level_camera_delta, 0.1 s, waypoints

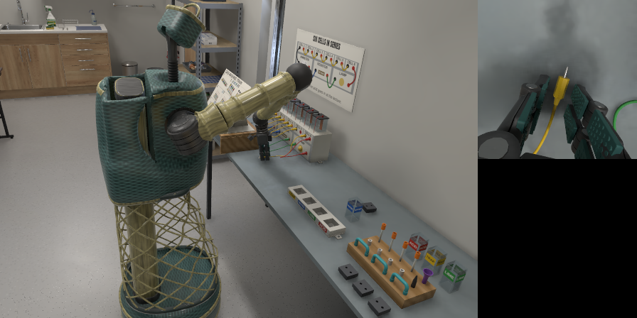R 198 934 1837, 19 98 -3, 17 0 99, 32. Base. Camera 957, 2 46 89, 100 -5 0

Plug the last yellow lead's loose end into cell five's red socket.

R500502500500500500468 B500500500
